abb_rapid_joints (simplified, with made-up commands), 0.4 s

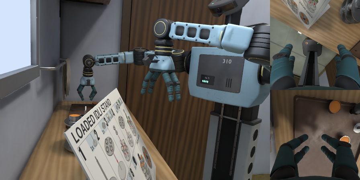R joints 67 95 -77 68 -94 81 -3, 315 -713 97, -7 -16 -98, -92 39 0, 33, tips 19 -25 131, 19 25 131, -19 25 131, -19 -24 131. L joints 104 6 -85 87 -76 97 -8, 408 -58 246, 0 0 -100, 0 -100 0, 112, tips 19 66 131, 19 -66 131, -19 -66 131, -19 66 131. Torso joints 666. Base. Camera 1002 455 386, -67 -72 -17, -74 67 7
T_ROB_R: MoveAbsJ [67.0,95.2,-77.2,67.8,-94.4,80.7,-3.4], v10, fine, tool0;
T_ROB_R: g_MoveTo 33.3;
T_ROB_R: Set_thumb [19.0,-24.9,130.7];
T_ROB_R: Set_index [18.6,24.6,130.8];
T_ROB_R: Set_middle [-18.6,24.7,131.1];
T_ROB_R: Set_ring [-18.6,-24.4,131.2];
T_ROB_L: MoveAbsJ [104.3,6.4,-85.4,86.9,-76.0,96.8,-8.0], v10, fine, tool0;
T_ROB_L: g_MoveTo 111.7;
T_ROB_L: Set_thumb [18.6,66.1,131.0];
T_ROB_L: Set_index [18.6,-66.1,131.1];
T_ROB_L: Set_middle [-18.6,-66.1,131.1];
T_ROB_L: Set_ring [-18.6,66.1,131.0];
Set_torso [666.0];
Set_base [0.0,0.0,0.0];

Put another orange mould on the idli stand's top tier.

T_ROB_R: MoveAbsJ [62.1,100.2,-84.6,57.9,-84.4,70.5,-16.8], v300, fine, tool0;
T_ROB_R: g_MoveTo 33.4;
T_ROB_R: Set_thumb [19.0,-24.3,130.7];
T_ROB_R: Set_index [18.6,24.3,131.0];
T_ROB_R: Set_middle [-18.6,25.0,131.2];
T_ROB_R: Set_ring [-18.6,-24.7,131.3];
T_ROB_L: MoveAbsJ [104.3,6.4,-85.4,86.9,-76.0,96.8,-8.1], v10, fine, tool0;
Set_base [0.0,0.1,0.0];
